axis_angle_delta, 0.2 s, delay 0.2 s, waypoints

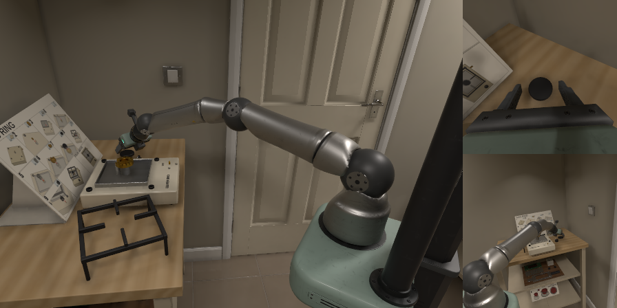R 922 -65 43, 73 -16 -67, -21 -98 0, 76. Base. Camera 25 686 582, 43 -78 -45, -87 -50 4

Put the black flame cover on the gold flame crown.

position: 0.3 -0.1 -0.8
